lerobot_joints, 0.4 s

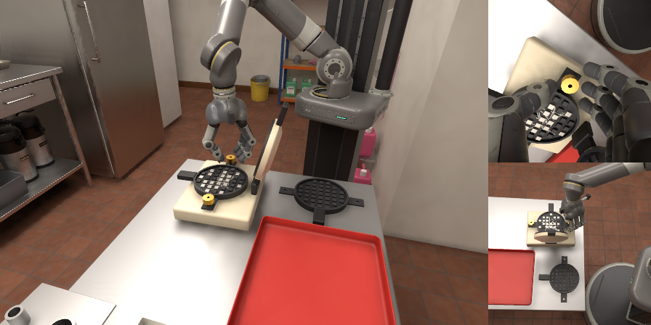R joints 67 48 72 112 -71 75 -137, 530 -107 90, -5 3 -100, -80 60 6, 35, tips 0 -31 176, 30 27 178, 0 28 178, -30 27 178. Torso joints 674. Base. Camera 1097 368 497, -69 -51 -51, -60 80 0
{"j1.pos": 66.7, "j2.pos": 48.2, "j3.pos": 71.7, "j4.pos": 111.6, "j5.pos": -71.0, "j6.pos": 75.3, "j7.pos": -137.5, "grip.pos": 23, "thumb_x.pos": 0.0, "thumb_y.pos": -30.7, "thumb_z.pos": 176.0, "index_x.pos": 30.3, "index_y.pos": 27.0, "index_z.pos": 177.8, "middle_x.pos": 0.0, "middle_y.pos": 27.9, "middle_z.pos": 178.1, "ring_x.pos": -30.3, "ring_y.pos": 27.0, "ring_z.pos": 177.8, "t1.pos": 673.5, "forward.pos": 0.0, "left.pos": 0.0, "turn_left.pos": 0.0}

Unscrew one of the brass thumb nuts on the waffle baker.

{"j1.pos": 59.7, "j2.pos": 34.2, "j3.pos": 56.2, "j4.pos": 113.2, "j5.pos": -48.9, "j6.pos": 60.5, "j7.pos": -98.1, "grip.pos": 23, "thumb_x.pos": 0.0, "thumb_y.pos": -29.6, "thumb_z.pos": 176.1, "index_x.pos": 30.3, "index_y.pos": 26.4, "index_z.pos": 178.0, "middle_x.pos": 0.0, "middle_y.pos": 27.5, "middle_z.pos": 178.0, "ring_x.pos": -30.3, "ring_y.pos": 27.2, "ring_z.pos": 177.9, "t1.pos": 672.6, "forward.pos": 0.1, "left.pos": 0.0, "turn_left.pos": 0.0}
